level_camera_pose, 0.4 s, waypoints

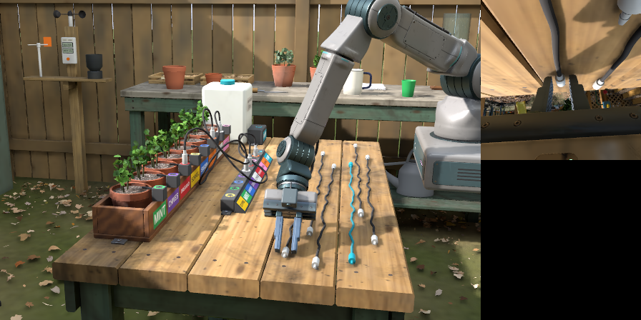R 97 469 1102, -13 71 -69, 98 1 -18, 23. Base. Camera 487, 0 25 97, 100 -1 0
R524617526487571431598501482023 B500500500

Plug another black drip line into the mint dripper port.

R524617526488571431599500483000
